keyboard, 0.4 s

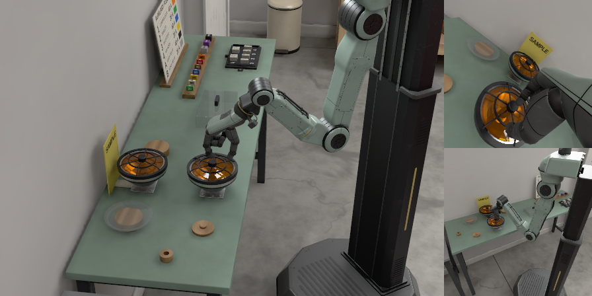R -15 1254 1866, 0 100 0, -99 0 17, 23, tips 19 27 148, 20 86 150, 8 52 89, -13 49 79. Base. Camera 1404, 0 55 84, 100 1 0

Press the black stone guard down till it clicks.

> d1 f11 x1
